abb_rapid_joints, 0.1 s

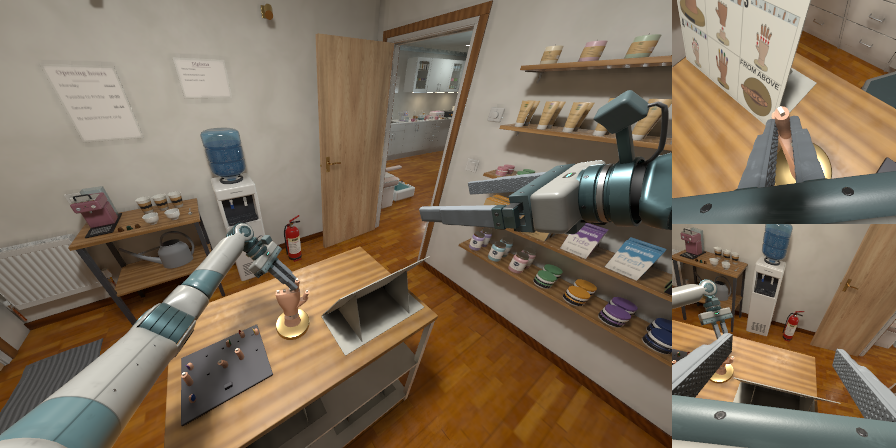R joints 73 51 -23 144 -106 89 39, 525 -185 670, 76 50 -41, 59 -80 12, 128. L joints 54 23 -31 54 81 -96 95, 727 191 226, -9 -67 -74, -99 15 -1, 17. Torso joints 892. Base. Camera 147 5 841, 85 5 -52, 6 -100 0
T_ROB_R: MoveAbsJ [72.8,51.3,-23.2,143.6,-105.8,88.5,39.0], vmax, fine, tool0;
T_ROB_R: g_MoveTo 128.0;
T_ROB_L: MoveAbsJ [53.9,23.4,-30.5,54.3,80.8,-95.9,95.5], vmax, fine, tool0;
T_ROB_L: g_MoveTo 16.6;
Set_torso [892.2];
Set_base [0.0,0.0,0.0];

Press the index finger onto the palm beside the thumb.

T_ROB_L: MoveAbsJ [53.6,23.2,-30.6,53.8,80.6,-95.4,94.8], vmax, fine, tool0;
T_ROB_L: g_MoveTo 0.2;
Set_base [-0.1,0.0,0.0];
